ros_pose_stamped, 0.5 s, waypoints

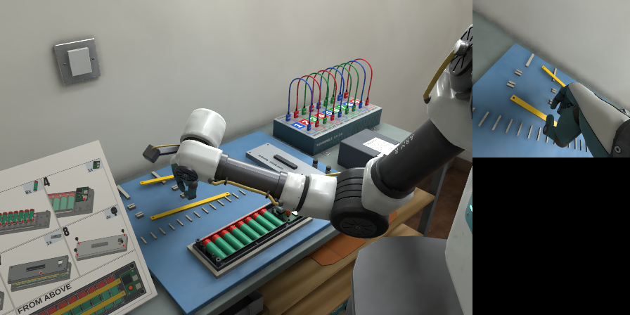R 481 -440 49, -4 4 -100, 63 -77 -6, 4, tips 18 33 106, 18 61 108, 7 43 75, -10 40 66, -22 39 59. Base. Camera 215 269 595, 18 -84 -51, -98 -20 -1
pose: {position: {x: 0.4812, y: -0.4396, z: 0.0490}, orientation: {x: -0.941, y: -0.336, z: 0.011, w: 0.028}}
gripper: {position: 0.0043}
thumb: {thumb_x: 0.0177, thumb_y: 0.0328, thumb_z: 0.1063}
index: {index_x: 0.0183, index_y: 0.0609, index_z: 0.1075}
middle: {middle_x: 0.0066, middle_y: 0.0433, middle_z: 0.0746}
ring: {ring_x: -0.0097, ring_y: 0.0402, ring_z: 0.0661}
little: {little_x: -0.0215, little_y: 0.0391, little_z: 0.0593}
base: {forward: 0.0000, left: 0.0000, turn_left: 0.000}

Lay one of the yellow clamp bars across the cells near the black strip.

pose: {position: {x: 0.4797, y: -0.4384, z: 0.0135}, orientation: {x: -0.941, y: -0.336, z: 0.011, w: 0.028}}
gripper: {position: 0.0041}
thumb: {thumb_x: 0.0177, thumb_y: 0.0332, thumb_z: 0.1064}
index: {index_x: 0.0183, index_y: 0.0610, index_z: 0.1076}
middle: {middle_x: 0.0066, middle_y: 0.0433, middle_z: 0.0747}
ring: {ring_x: -0.0096, ring_y: 0.0402, ring_z: 0.0655}
little: {little_x: -0.0214, little_y: 0.0391, little_z: 0.0592}
base: {forward: 0.0002, left: 0.0001, turn_left: 0.000}
